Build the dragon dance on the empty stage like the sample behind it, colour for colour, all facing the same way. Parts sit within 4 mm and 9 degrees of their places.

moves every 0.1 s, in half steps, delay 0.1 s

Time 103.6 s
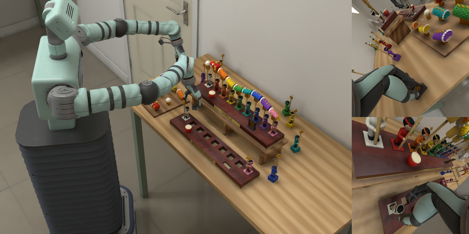C542 R514812626463593502583534455039t513513604i520564605m506566605e471753572 L501835731489598514436482574002t513471605i520455606m506457606e425772723

R484418491 L497494497t500492497i499502498m499503497
R480442491 L494480493500498500500t501491496i499503497m499504497
R484468492 L492464488t501493497i500501498m500503498
R489486495 L483444470497496497500t501494498
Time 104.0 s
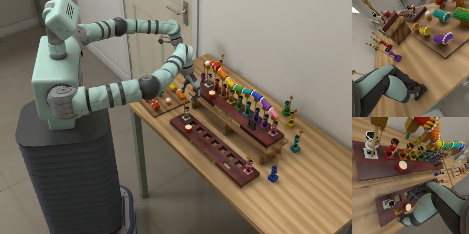C542 R511800625463593502583534455040t513513604i520565605m506566605e472746567 L501832730489598514435482574001t513470604i520456605m505457605e423770725

L472426450495492496500
L459420431495490496500t500493499i499504499
L449422415495492496500t500492498
L447424405493492497500t501491497i499505498m499504498
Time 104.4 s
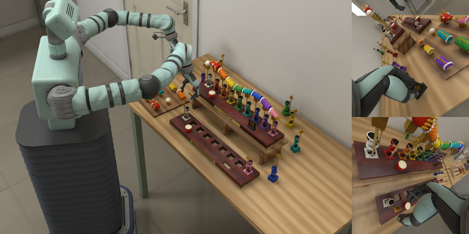C542 R511799625463593502583534455040t513513604i520565605m506566605e472745567 L495818719491599511430486570001t513469604i520455605m506457605e413763732

L446424402493492497500m499505498
L447422401493490497500t501491497i498506498m499506498
L447424401493490497500e474448508
R497496497 L450436408494492495500e480454504
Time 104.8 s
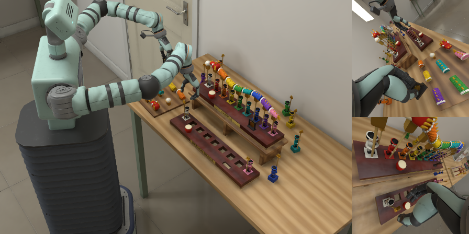C542 R511799625462593502583534455040t513513604i520565605m506566605e472746567 L482800695495600506424492565000t513469604i520456605m505457605e401749737

L454452419494492495500
L468472441495494497500
L480488462496496498500
L489496482
